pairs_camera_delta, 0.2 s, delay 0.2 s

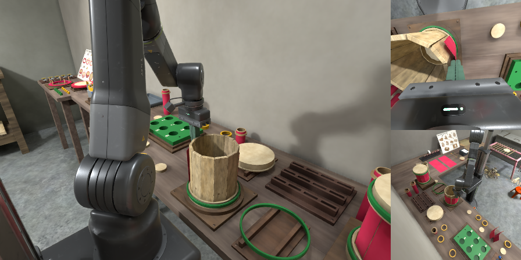R 0 38 778, 5 91 41, -65 -28 70, 0. Base. Camera 1401, -2 -90 -44

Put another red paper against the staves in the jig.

position x=+0 y=+0 z=+0 grip=+9 | base forward=+0 left=+0 turn_left=+0.0
